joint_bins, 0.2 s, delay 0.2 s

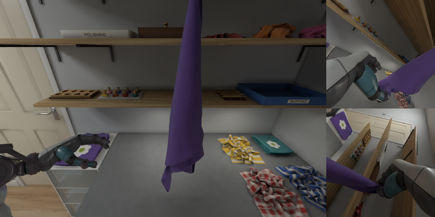R joints 149 41 -78 114 70 -79 -11, 603 -75 1673, 85 -40 -34, 43 90 0, 0, tips 21 48 153, 31 64 155, 7 62 153. L joints 17 32 21 128 91 -70 46, 531 237 1177, -2 -96 -26, -100 2 0, 80, tips 22 -8 153, 30 -108 154, 6 -108 154. Torso joints 523. Base. Head 0 26. Camera 175 0 1529, 90 0 -43, 0 -100 0

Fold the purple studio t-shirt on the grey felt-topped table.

120 141 135 129 148 152 102 0 128 128 128 128 128 128 128 128 128 128 128 128 128 128 128 128 171 128 128 128 128 128 128 128 128 128 128 128 128 128 128 128
